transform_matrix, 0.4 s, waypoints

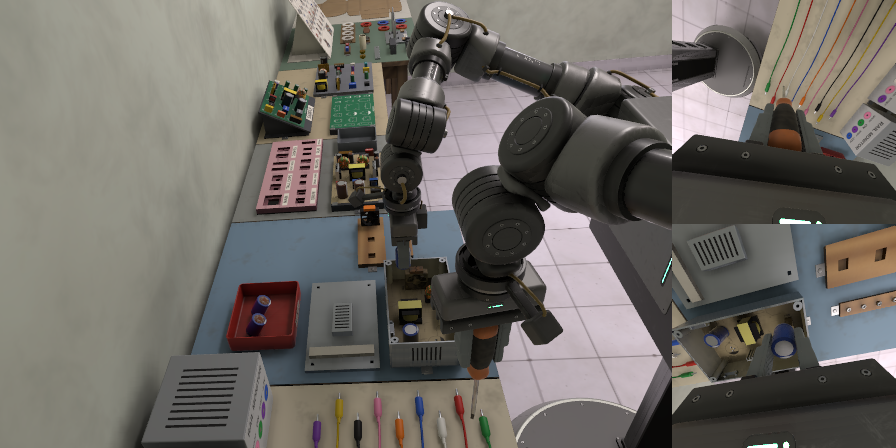R 492 -138 110, 0 0 -100, 1 -100 0, 29. L 420 223 272, 0 0 -100, 98 18 0, 29. Camera 527 615 782, 9 -79 -61, -99 -4 -10
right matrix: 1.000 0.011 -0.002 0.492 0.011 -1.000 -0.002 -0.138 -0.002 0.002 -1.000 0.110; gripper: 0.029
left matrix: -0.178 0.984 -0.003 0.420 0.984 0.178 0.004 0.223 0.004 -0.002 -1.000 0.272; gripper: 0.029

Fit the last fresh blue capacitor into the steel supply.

right matrix: 1.000 0.014 -0.004 0.447 0.014 -1.000 0.001 -0.021 -0.003 -0.001 -1.000 0.103; gripper: 0.000
left matrix: -0.179 0.984 -0.003 0.419 0.984 0.180 0.003 0.224 0.004 -0.002 -1.000 0.272; gripper: 0.000
